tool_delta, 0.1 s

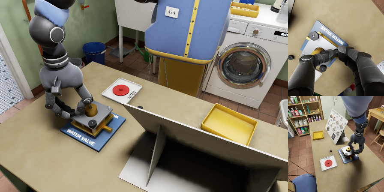R -218 456 441, 0 100 0, -100 0 -9, 13, tips 0 -19 176, 15 16 178, -15 18 178. Camera 552, 2 66 75, 100 -3 0

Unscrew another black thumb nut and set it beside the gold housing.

R498501499500500454487t500512495i500495498m500491497
